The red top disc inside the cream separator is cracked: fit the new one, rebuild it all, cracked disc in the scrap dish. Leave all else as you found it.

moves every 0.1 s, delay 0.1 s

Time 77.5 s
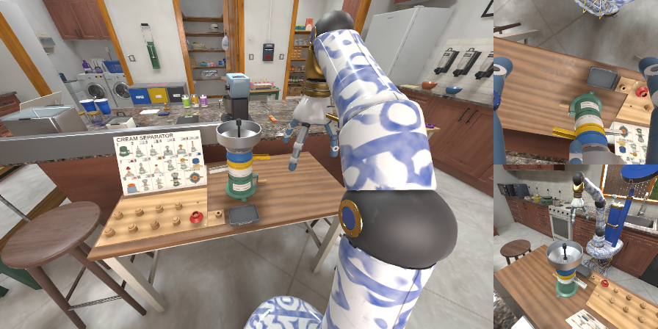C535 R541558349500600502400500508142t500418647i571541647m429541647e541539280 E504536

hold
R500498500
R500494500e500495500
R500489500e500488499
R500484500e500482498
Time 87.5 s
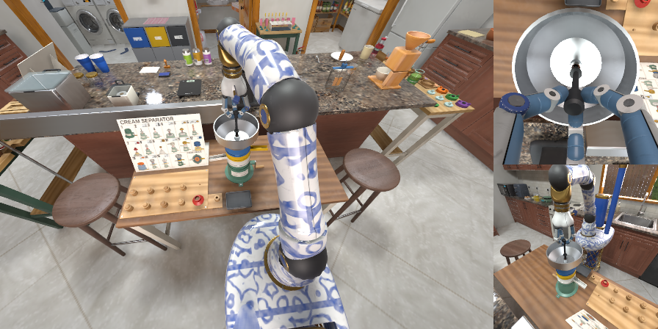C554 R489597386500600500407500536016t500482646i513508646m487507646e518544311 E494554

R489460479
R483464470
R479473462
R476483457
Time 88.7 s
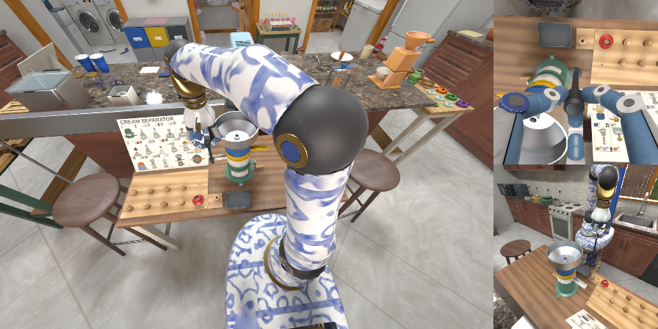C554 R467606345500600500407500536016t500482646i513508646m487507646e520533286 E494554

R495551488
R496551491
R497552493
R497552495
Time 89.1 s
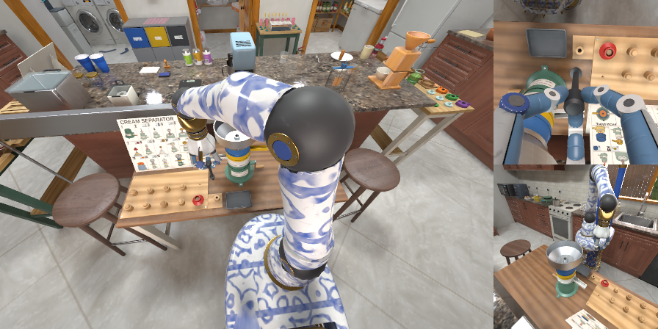C554 R465629341501600500407501536016t500482646i513508646m487507646e517534289 E494554

R498552496
R500552497
R501549499
R501544500
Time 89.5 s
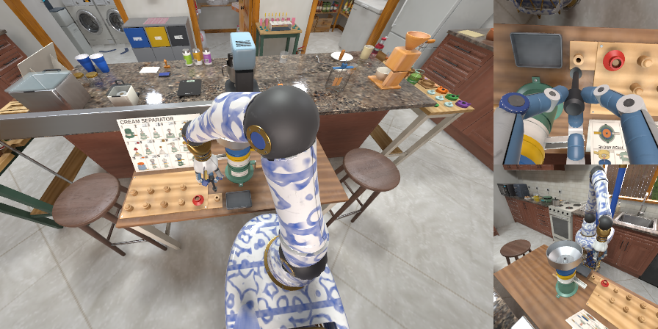C554 R464651340501600500407501536016t500482646i513508646m487507646e511539297 E494554

R500534500
R500523500e489508507
R501512499
hold
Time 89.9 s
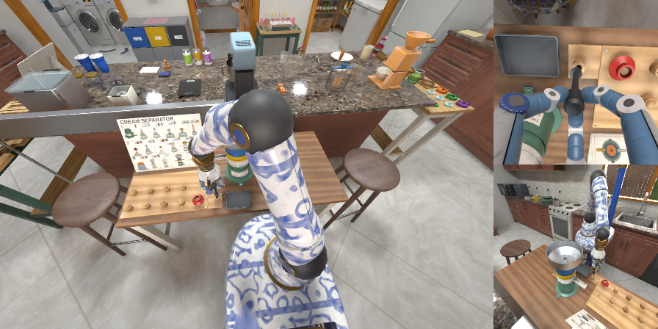C554 R464662340500600500407500536016t500482646i513508646m487507646e506542301 E494554

hold
hold
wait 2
R498501502
R497502503
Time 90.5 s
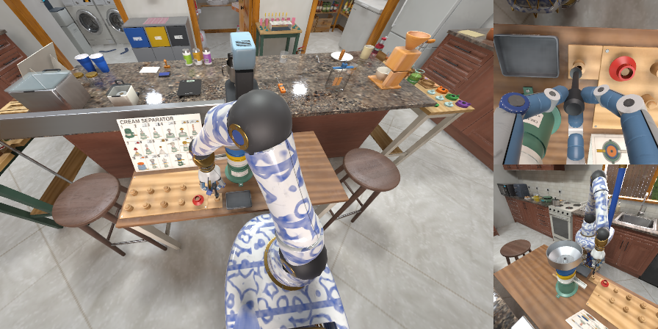C554 R464662340500600500407500536016t500482646i513508646m487507646e506543301 E494554

R496503503
R497504502
R498504501
R499505501
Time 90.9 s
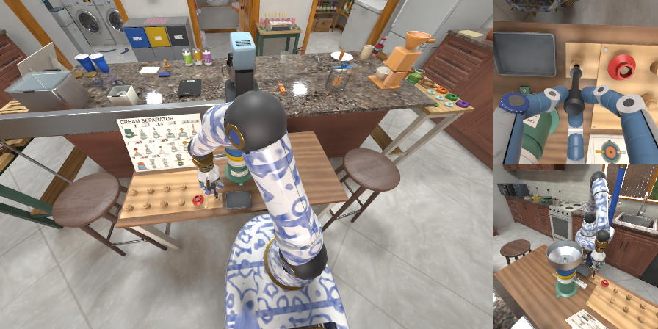C554 R463664341500600500407500536016t500482646i513508646m487507646e504544303 E494554

R500505500
R500505500
R500505500
R500506500i482488488m519490488
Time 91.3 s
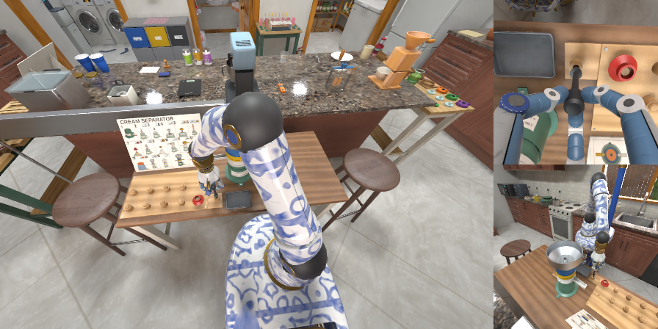C554 R462666341500600500407500536016t500482646i513508646m487507646e503545303 E494554

R501506500
R501505500
R500505500
R500506500
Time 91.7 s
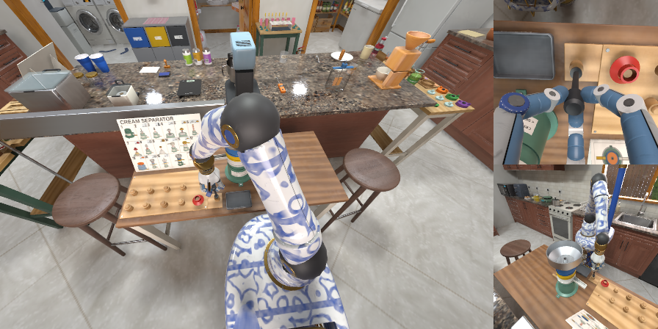C554 R462669341500600500407500536016t500482646i513507646m487508646e502546305 E494554

R500506500
R500505500
R500505500
hold
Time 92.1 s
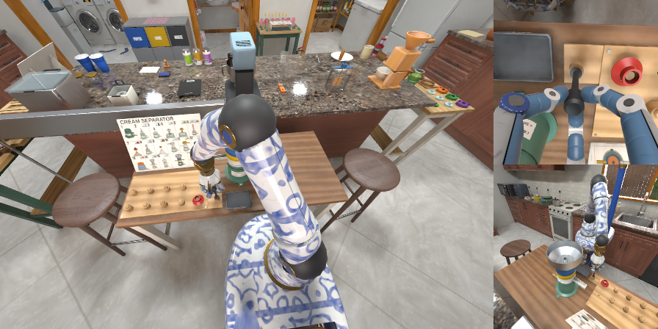C554 R462671341500600500407500536015t500482646i513507646m487508646e501547306 E494554

hold
R500500500
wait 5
R500499500t500508497i490494495m510495495
Rt500501500i499500500m501500500
R500498500t500499500i501500500m499500500
R500496500t500498500i501501500m499501500
R500490500t500498499i501501499m499501499
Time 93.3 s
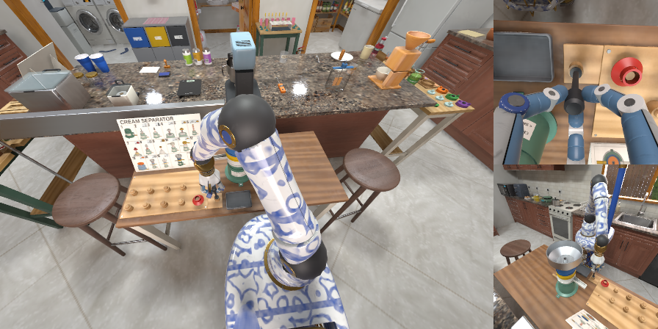C554 R462671341500600500407500536019t500481647i515508647m486509647e501547306 E494554

R500482500t500498499i502501499m498501499
R500470500t500492500i509505500m491505500
R500459500t500486501i513508501m486507501
R500451501t500482501i517510501m483509501
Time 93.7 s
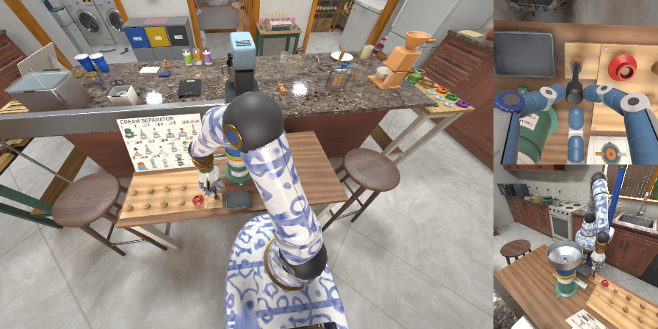C554 R462661341500600500407500536030t500475646i519511646m481511646e507542300 E494554

R500448501t500481500i517510500m483510500
R500447500i513508500m487508500
R500446500
R501446503t500498500
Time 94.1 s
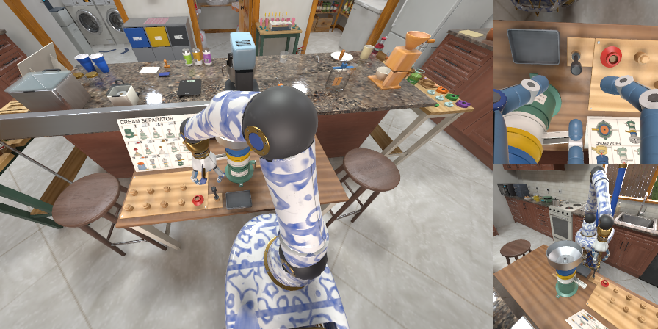C554 R462638341500600501407499536071t500455647i537522647m463522647e515536291 E494554

R503447506
R506449512
R511452519
R516459528
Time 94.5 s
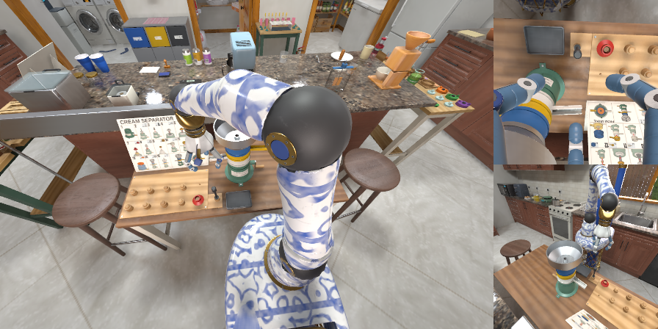C554 R464616345500600500407500536075t500454647i539523647m461523647e519534288 E494554

R521468536
R524479542
R526488546
R528497547
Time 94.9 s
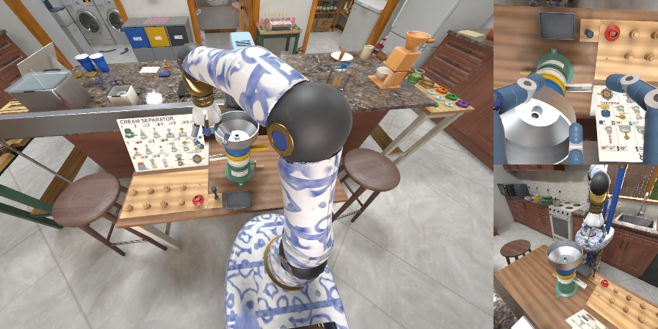C554 R473603360500600500407500536075t500454647i539523647m461523647e519536295 E494554

R528504547
R527508544
R524510539
R518510530
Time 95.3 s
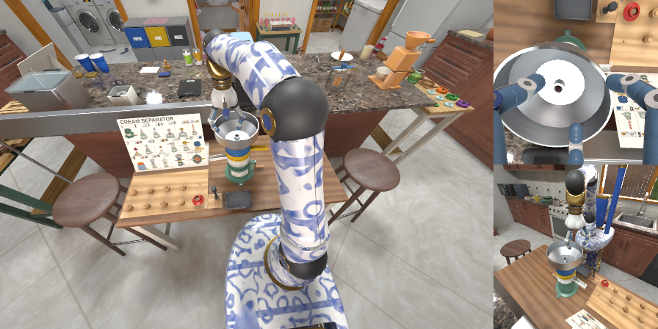C554 R485605379500600499407500536075t500454647i539523647m461523647e518542307 E494554

R513509521
R507505511
hold
hold
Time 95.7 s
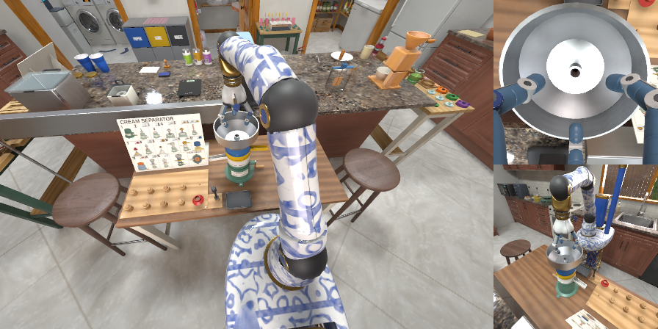C554 R490608387500600500407500536075t500454647i539523647m461523647e518544312 E494554

hold
R500515500t500503500i498498500m502498500
R500530499t500508500i493495500m507496500
R500538499t500512500i490494500m510494500
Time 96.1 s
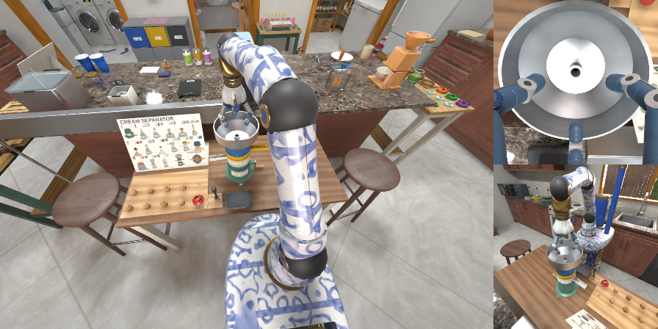C554 R490612387500600500407500536073t500455647i539522647m461522647e518544312 E494554

R500538499t500512500i489494500m511494500
R500533500t500512500i489494500m511494500
R500525500t500512500i489494500m511494500
R500517499t500512500i489494500m511494500
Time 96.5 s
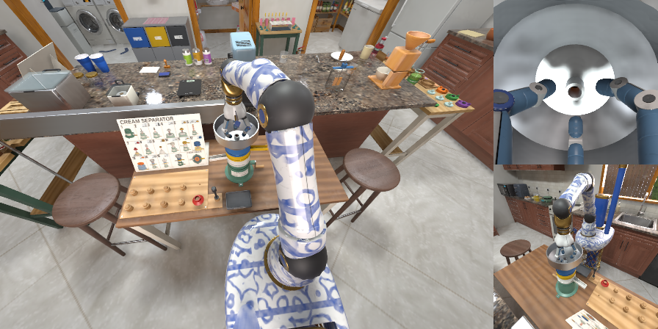C554 R490626387500600500407500536048t500468647i528516647m472516647e518546314 E494554

R500509499t500512500i489493500m511494500
R500503500t500503499i496498498m504498498
Rt500510495i487492493m513492493
Rt500518490i478487485m522487485
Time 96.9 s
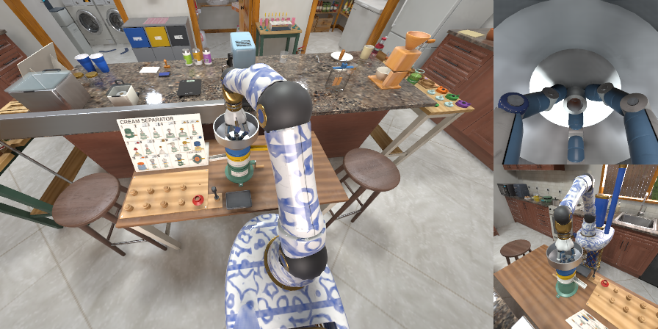C554 R489631387500600500407500536024t500479647i517510646m483510646e517546315 E494554

Rt500525486i471483479m528483480
hold
Ri473484480
hold
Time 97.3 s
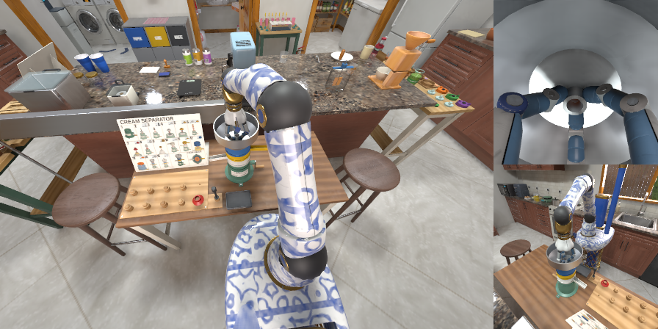C554 R489631387500600500407500536019t500482645i514509645m485509645e518546314 E494554

hold
hold
hold
R500498500
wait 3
R501494500
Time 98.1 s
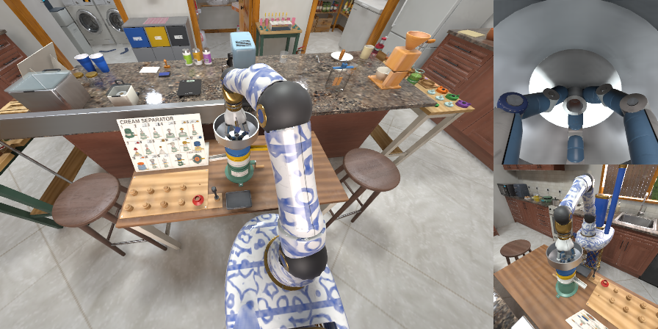C554 R489631387500600500407500536019t500482645i514509645m485508645e518546314 E494554

R501489500
R501484499
R503479498i474483481
R510476493
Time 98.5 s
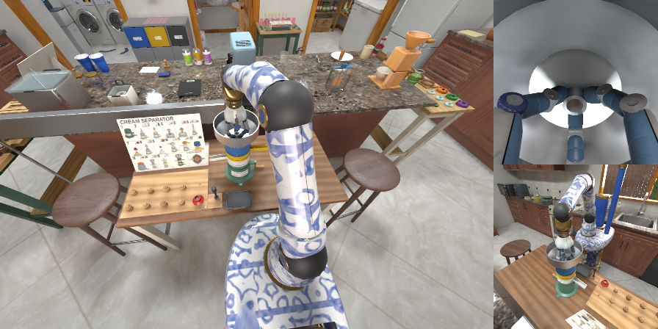C554 R490626387500600500407500536019t500482645i514509645m485508645e518545313 E494554

R519477486
R531484478
R538492473
R542501471499500500500
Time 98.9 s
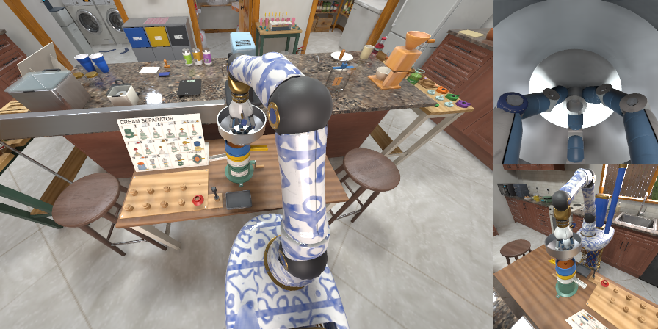C554 R500618380500600501407500536019t500482645i514508645m485508645e525538302 E494554

R541508471
R539515472
R537521473
R534528476
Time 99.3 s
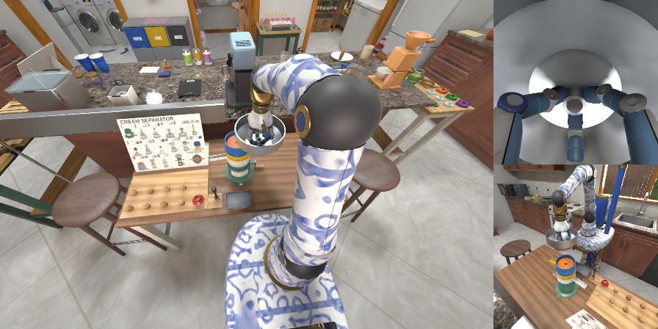C554 R517624368500600500407500536019t500482645i514508645m485508645e531533292 E494554

R530533478
R524539482
R518544487i475482481m527485481
R510547493
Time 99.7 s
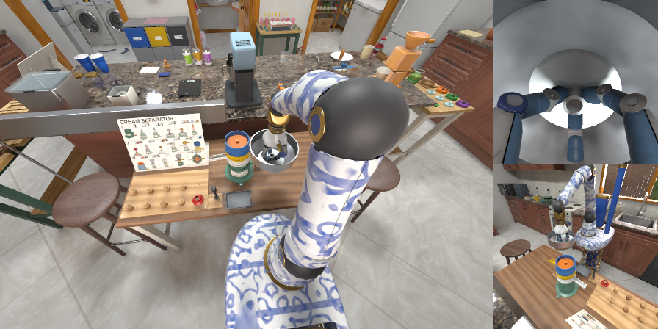C554 R529640359500600500407500536019t500482645i514508645m485508645e533534293 E494554

R504549496500500500500e495511528
R501550498
R500550499
R500549500
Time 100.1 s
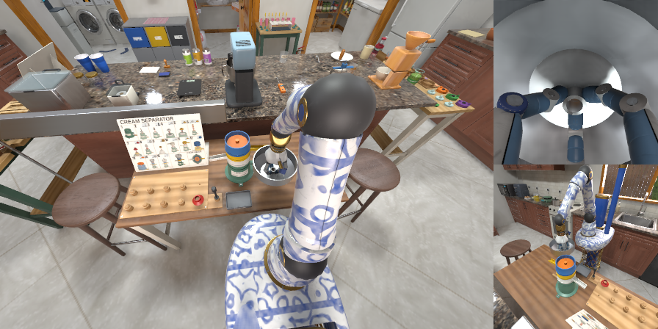C554 R531662358500600499407500536019t500482645i515508645m485508645e531540307 E494554

R499549500
R499546499
R500541499
R500531500
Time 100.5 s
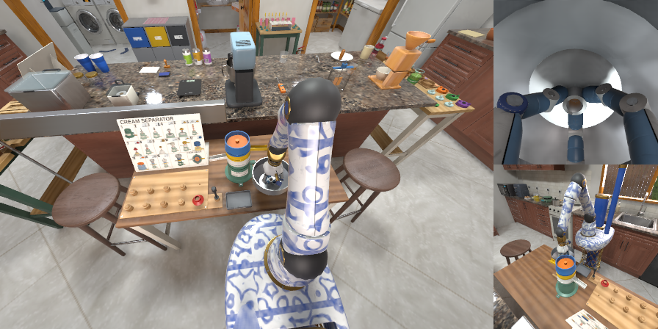C554 R531683358500600499407500536019t500482645i515508645m485508645e530550322 E494554

R499521500
R499509500
R500502500
hold
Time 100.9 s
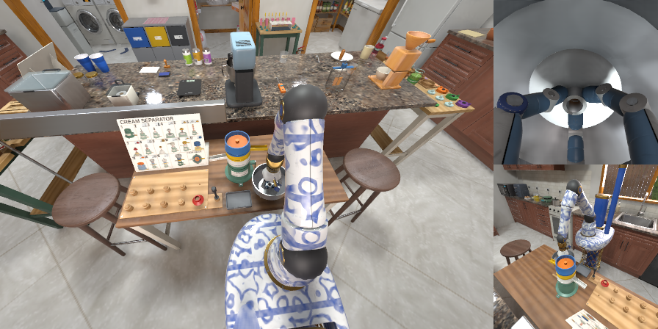C554 R531691358500600500407500536019t500482645i515508645m485508645e530554326 E494554

hold
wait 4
Rt500524485
hold
hold
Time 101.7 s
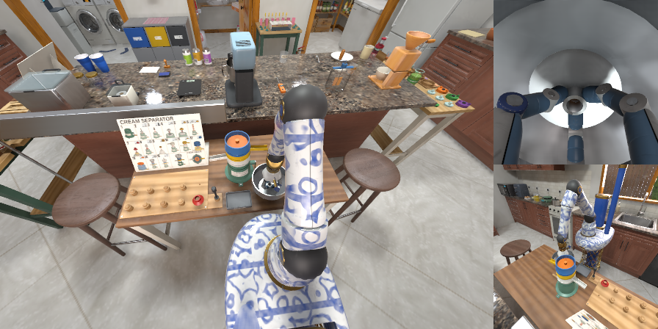C554 R531691358500600500407500536019t500482645i515508645m485509645e530554326 E494554

R500503500
R500507500
R500508500
R500506500
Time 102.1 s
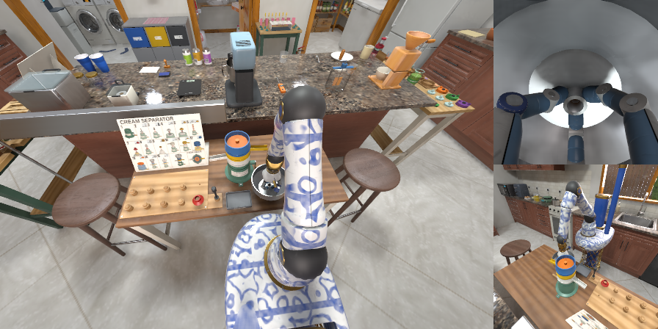C554 R531694358500600500407500536019t500482645i515508645m485509645e530556328 E494554

R500505499
R500504499
hold
hold
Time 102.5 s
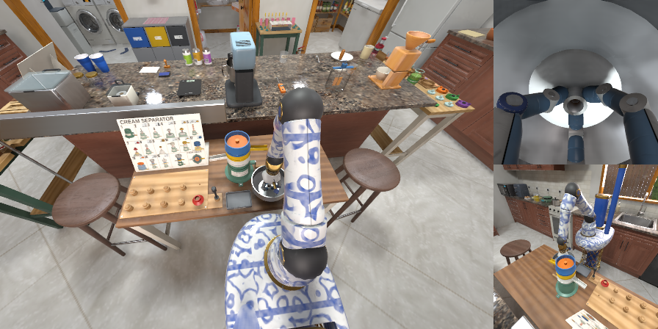C554 R531696358500600500407500536019t500482645i515508645m485509645e530557330 E494554

R500499500
hold
Rt500518491i480486487m520487487
Rt500506497i493495496m507495496
R500498500t500499500i501500500m499500500
R500497500t500499500i501501500m499501500
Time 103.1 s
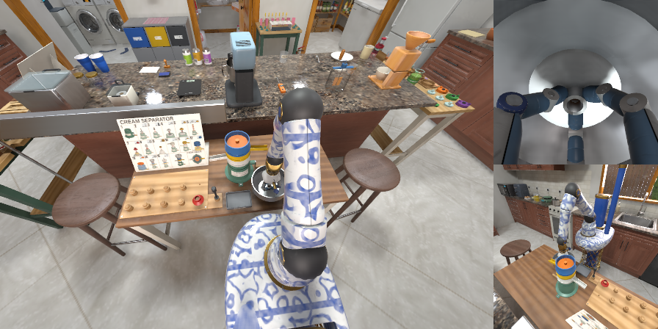C554 R531696358500600500407500536021t500480645i516509645m484509645e531557330 E494554

R500496500t500499500i501501500m499501500
R500490500t500499499i501501499m499501499
R500481500t500494500i506503500m495503500
R500469500t500486501i512507501m489507501
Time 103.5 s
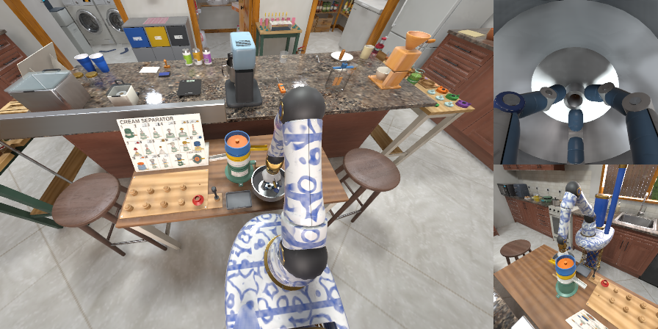C554 R531691358500600500407500536026t500478645i518510645m482511645e531554326 E494554

R501458500t500482501i516509501m484509501
R501451500t500481501i517510501m482510501
R500447500t500482500i517510500m482510500
R500446501t500482500i517510500m483510500
